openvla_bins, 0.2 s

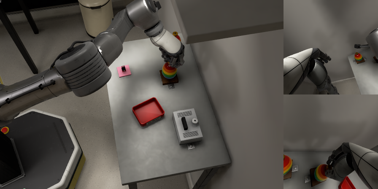R 108 -125 1057, 3 51 86, 85 44 -29, 16, tips 16 33 135, 25 65 135, 6 65 135, -11 45 64. L -68 -410 995, 1 50 87, -88 42 -23, 104, tips 9 10 133, 25 -112 135, 7 -113 135, -11 -113 131. Base. Camera 969, -1 -50 -87

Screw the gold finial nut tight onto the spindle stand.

127 127 129 127 83 51 37 128 128 128 128 128 128 128 129 128 128 128 129 128 128 128 128 128 128 255 128 128 128 128 128 128 128 128 128 128 128 128 128 128 128
